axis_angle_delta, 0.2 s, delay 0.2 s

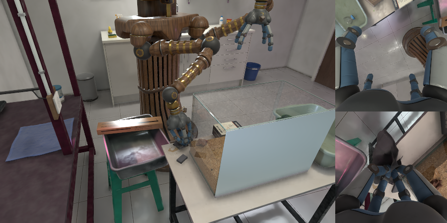R 640 -305 712, 30 13 -94, 93 -27 26, 0, tips 0 -11 179, 11 3 179, 0 9 180, -8 -1 182. L 606 184 1170, 0 0 -100, 0 -100 0, 195, tips 0 110 179, 110 0 179, 0 -110 179, -110 0 179. Camera 1320 -870 1450, -71 47 -52, 56 83 -1

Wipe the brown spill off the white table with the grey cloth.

right position: -1.0 -1.2 -0.2; rotation: 0.80 0.57 0.17 0.4; gripper: 0.0; thumb: 0.0 3.0 -2.2; index: -4.2 -0.3 -3.5; middle: 0.0 -4.5 -3.9; ring: 4.8 0.1 -4.1
left position: 0.0 0.0 0.0; rotation: 0.52 -0.85 0.01 0.1
